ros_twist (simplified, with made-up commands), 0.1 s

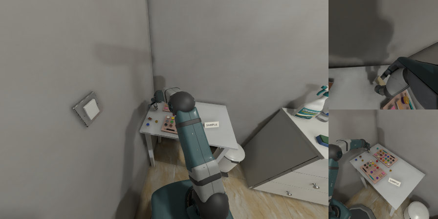R 750 124 37, 3 -10 -99, 96 29 0, 9, tips 15 29 124, 15 63 125, 7 43 66. Base. Camera 22 161 687, 72 -11 -68, -15 -99 0

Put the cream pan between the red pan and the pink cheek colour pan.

twist: {linear: {x: -0.113, y: -0.154, z: 0.044}, angular: {x: 0.00, y: -0.01, z: -0.23}}
gripper: {position: 0.000}
thumb: {thumb_x: 0.000, thumb_y: 0.000, thumb_z: 0.000}
index: {index_x: 0.000, index_y: 0.000, index_z: 0.000}
middle: {middle_x: 0.000, middle_y: 0.000, middle_z: 0.000}
cmd_vel: {linear: {x: 0.000, y: 0.000}, angular: {z: 0.00}}
